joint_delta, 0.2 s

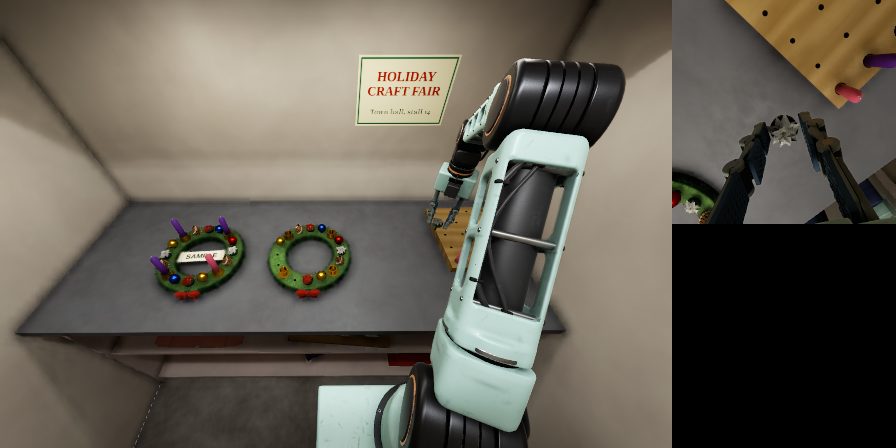R joints 20 39 -1 85 1 56 9, 557 -198 172, 0 0 -100, -50 -87 0, 38. Torso joints 389. Base. Camera 1 134 727, 70 0 -72, -1 -100 0

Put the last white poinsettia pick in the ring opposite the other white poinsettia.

R455476510550492474522492 B500500500
